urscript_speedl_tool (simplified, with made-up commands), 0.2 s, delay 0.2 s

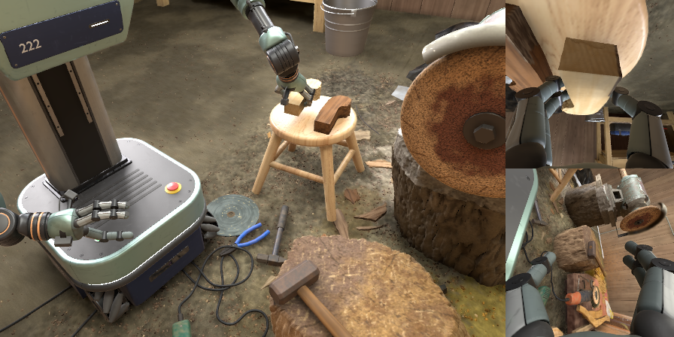R -313 593 539, 97 19 17, 23 -94 -24, 102, tips 0 -60 145, 12 59 147, -12 59 147. L 113 590 1050, 23 83 51, -91 -1 42, 45, tips 0 31 145, 12 -31 146, -12 -31 146. Camera 950, -3 64 77, 100 5 0

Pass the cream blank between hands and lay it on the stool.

right: speedl(in_tool([0.000, 0.000, 0.000, 0.00, 0.00, 0.00]), a=5)
right: rq_move(47)
right: set_thumb([0.000, 0.000, 0.000])
right: set_index([0.000, 0.000, 0.000])
right: set_middle([0.000, 0.000, 0.000])
left: speedl(in_tool([-0.004, 0.001, 0.002, 0.00, 0.00, 0.00]), a=5)
left: rq_move(194)
left: set_thumb([0.000, 0.000, 0.000])
left: set_index([0.000, 0.000, 0.000])
left: set_middle([0.000, 0.000, 0.000])
